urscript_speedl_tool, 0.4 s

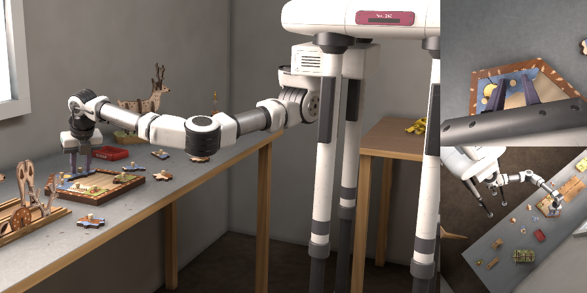R -411 495 1630, -16 94 31, 89 0 46, 30. Base. Camera 1385, 0 25 97, 100 -1 0

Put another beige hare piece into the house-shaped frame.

speedl(in_tool([0.009, 0.000, -0.037, 0.01, 0.00, -0.05]), a=5)
rq_move(185)
set_base([0.000, 0.000, 0.000])
